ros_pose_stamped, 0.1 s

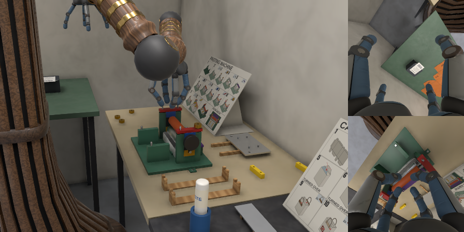R 427 -152 195, 1 -1 -100, 100 0 1, 42, tips 0 -30 179, 30 0 179, 0 31 179, -30 0 179. L 204 660 383, 0 0 -100, 0 -100 0, 195, tips 0 110 179, 110 0 179, 0 -110 179, -110 0 179. Base. Camera 51 -1338 605, 30 89 -35, 95 -31 2
right_pose: {position: {x: 0.4269, y: -0.1520, z: 0.1955}, orientation: {x: 0.706, y: 0.708, z: -0.002, w: 0.005}}
right_gripper: {position: 0.0416}
right_thumb: {thumb_x: 0.0000, thumb_y: -0.0304, thumb_z: 0.1790}
right_index: {index_x: 0.0302, index_y: -0.0002, index_z: 0.1792}
right_middle: {middle_x: -0.0002, middle_y: 0.0308, middle_z: 0.1790}
right_ring: {ring_x: -0.0304, ring_y: 0.0003, ring_z: 0.1792}
left_pose: {position: {x: 0.2040, y: 0.6604, z: 0.3826}, orientation: {x: 1.000, y: 0.000, z: -0.001, w: 0.001}}
left_gripper: {position: 0.1954}
left_thumb: {thumb_x: 0.0000, thumb_y: 0.1097, thumb_z: 0.1789}
left_index: {index_x: 0.1097, index_y: 0.0000, index_z: 0.1789}
left_middle: {middle_x: 0.0000, middle_y: -0.1098, middle_z: 0.1788}
left_ring: {ring_x: -0.1098, ring_y: 0.0000, ring_z: 0.1788}
base: {forward: 0.0000, left: 0.0000, turn_left: 0.000}

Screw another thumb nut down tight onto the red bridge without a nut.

right_pose: {position: {x: 0.4110, y: -0.1138, z: 0.1948}, orientation: {x: 0.648, y: 0.761, z: -0.001, w: 0.001}}
right_gripper: {position: 0.0415}
right_thumb: {thumb_x: 0.0000, thumb_y: -0.0305, thumb_z: 0.1790}
right_index: {index_x: 0.0303, index_y: -0.0002, index_z: 0.1792}
right_middle: {middle_x: -0.0003, middle_y: 0.0312, middle_z: 0.1790}
right_ring: {ring_x: -0.0306, ring_y: 0.0003, ring_z: 0.1791}
left_pose: {position: {x: 0.2040, y: 0.6606, z: 0.3825}, orientation: {x: 1.000, y: 0.000, z: -0.001, w: 0.001}}
base: {forward: 0.0000, left: 0.0001, turn_left: 0.000}
